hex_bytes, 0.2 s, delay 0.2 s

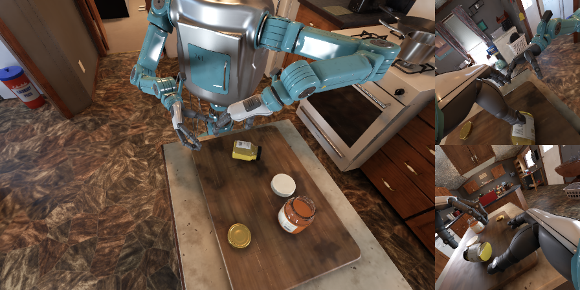R -32 480 431, 89 35 -30, -32 0 -95, 96, tips 15 -12 123, 21 106 124, 4 106 125. L 55 434 408, -19 97 14, 94 14 30, 88, tips 15 5 124, 21 -99 126, 4 -98 125. Camera 576, 2 79 62, 100 -2 0

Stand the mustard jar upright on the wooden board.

80080080080080080000080080080080080080080080080078D8AF7CA8C48EA6B9148800800800800800800800800800
